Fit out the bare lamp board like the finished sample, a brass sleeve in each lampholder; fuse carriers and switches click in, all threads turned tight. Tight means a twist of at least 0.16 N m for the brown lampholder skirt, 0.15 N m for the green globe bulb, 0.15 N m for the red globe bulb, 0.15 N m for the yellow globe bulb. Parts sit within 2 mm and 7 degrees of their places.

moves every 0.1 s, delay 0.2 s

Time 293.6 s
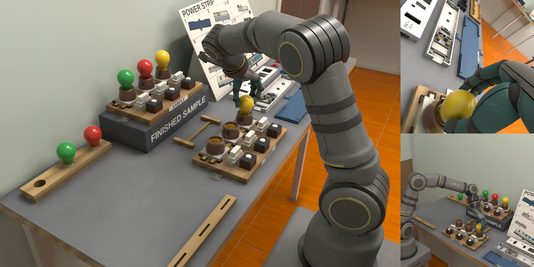C533 R531624477499600500585501553037t512514605i521563605m505564605e544555391

hold
hold
R500502499499514499500
R501502499499528500500t505520496m499490498
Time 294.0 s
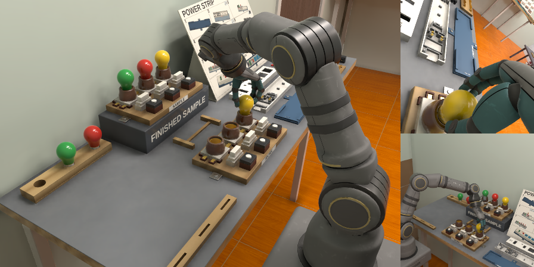C533 R531624477499600501588500547037t512514604i521563605m506564605e541557393

R501502499499537500500
R501502499499538500500
R500502499499533499500
R500502499499527499500
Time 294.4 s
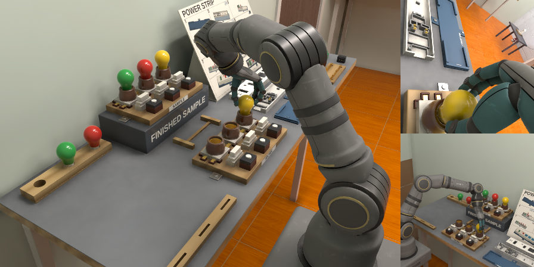C533 R531624477499600501598501521037t511514604i521563605m505565605e537560396

R500502500499517499500t508520495
hold
Rt511520495i497490498
hold
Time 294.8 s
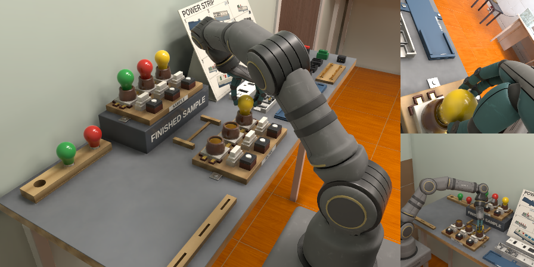C533 R531624477499600500600501495037t509515604i521563605m505564605e533566402

hold
R500500500t506510499i498495499m500495499
R500499500t500500501i501500500m500499500
Rt500499500i500501500m500501500
Rt500499500i500502500m500502500
R500499500500501500500t501499500i500502500m500503500
R500498500t501498500i500503500m500503500
